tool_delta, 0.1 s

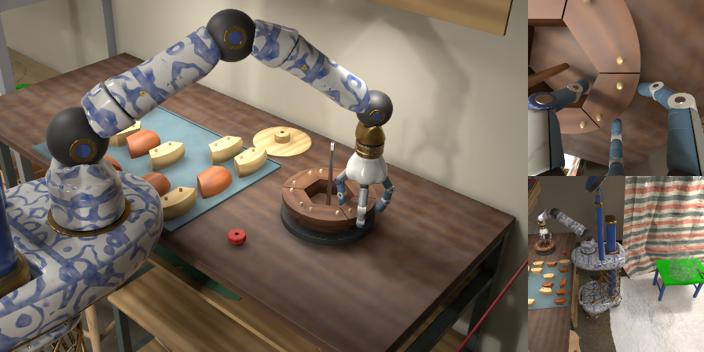R 227 850 1183, 0 100 1, 75 1 -67, 77, tips 0 -52 147, 38 22 147, -37 23 146. Base. Camera 918, 1 54 84, 100 -1 0

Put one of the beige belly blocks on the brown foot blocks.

R500500500500500500501t500504500i502501500m498501500 B500500500
